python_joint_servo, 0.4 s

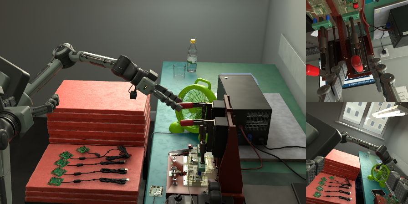R joints 68 40 0 127 -59 72 2, 321 -74 707, 6 100 -7, 99 -5 13, 116. L joints -48 125 66 101 74 -57 53, 709 277 533, 82 0 -57, 0 100 0, 44. Torso joints 293. Camera 709 -1026 1186, -6 89 -45, 100 7 0
right.servo_j([1.195, 0.698, -0.003, 2.216, -1.037, 1.250, 0.035])
right.gripper.move(0.116)
left.servo_j([-0.843, 2.187, 1.146, 1.754, 1.285, -0.999, 0.917])
left.gripper.move(0.044)
torso.move(0.293)

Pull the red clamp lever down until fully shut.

right.servo_j([1.185, 0.698, 0.000, 2.223, -1.038, 1.249, 0.032])
left.servo_j([-0.769, 2.123, 1.173, 1.833, 1.297, -1.112, 0.937])
left.gripper.move(0.072)
torso.move(0.296)
